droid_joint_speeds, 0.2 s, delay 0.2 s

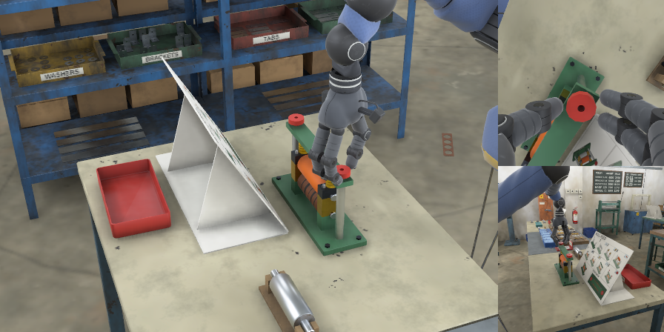R joints 127 27 -108 113 -77 30 157, 661 -60 190, 0 -1 -100, 96 29 0, 42, tips 0 -33 177, 15 31 178, -15 32 178. Torso joints 518. Base. Camera 1438 1013 1034, -39 -75 -54, -87 48 -3

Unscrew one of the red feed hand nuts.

[0.03, -0.01, -0.05, 0.00, 0.04, 0.01, 0.01, 0.92, 0.000, 0.011, -0.018, 0.000, 0.002, -0.012, 0.000, 0.001, -0.012, 0.001, 0.000, 0.000, 0.00]
